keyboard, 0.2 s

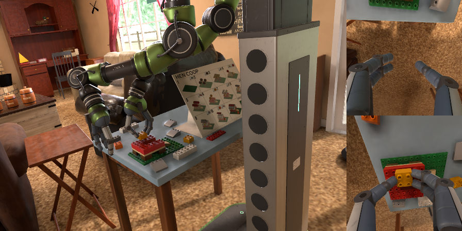R -176 377 924, 3 100 2, 79 -4 61, 25, tips 0 -21 144, 12 21 146, -12 21 146. L -270 352 764, 0 100 0, 60 0 -80, 43, tips 0 30 146, 12 -29 146, -12 -29 147. Base. Camera 462, -4 33 94, 99 13 0

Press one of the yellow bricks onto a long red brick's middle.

R> d1 f4 x15
